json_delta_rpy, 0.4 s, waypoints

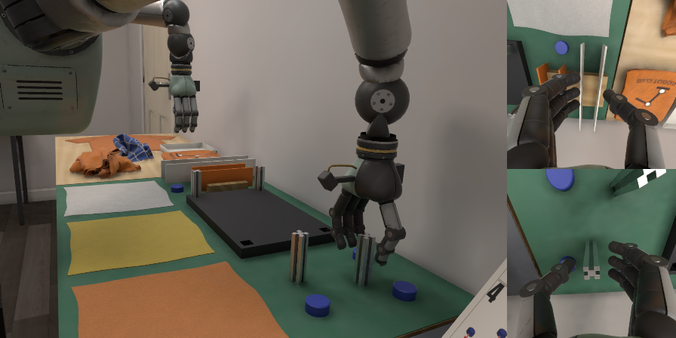R 501 -347 68, 1 1 -100, -1 100 1, 48, tips 0 -34 145, 23 32 146, 0 32 147, -23 32 146. L 400 350 174, 1 -1 -100, 0 100 -1, 33, tips 0 26 145, 23 -24 147, 0 -24 147, -23 -24 147. Base. Camera 66 -795 330, 44 87 -23, 90 -44 4

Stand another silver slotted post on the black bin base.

{"right": {"position": {"x": -0.2, "y": 0.8, "z": 0.2}, "grip": 0.27, "thumb": {"thumb_x": 0.0, "thumb_y": 8.6, "thumb_z": 0.0}, "index": {"index_x": 0.0, "index_y": -8.2, "index_z": 0.0}, "middle": {"middle_x": 0.0, "middle_y": -8.8, "middle_z": 0.0}, "ring": {"ring_x": 0.0, "ring_y": -8.2, "ring_z": 0.0}}, "left": {"position": {"x": -0.1, "y": -0.1, "z": 0.1}, "thumb": {"thumb_x": 0.0, "thumb_y": 0.2, "thumb_z": -0.4}, "index": {"index_x": 0.0, "index_y": 0.3, "index_z": 0.1}, "middle": {"middle_x": 0.0, "middle_y": 0.3, "middle_z": 0.1}, "ring": {"ring_x": 0.0, "ring_y": 0.3, "ring_z": -0.1}}}
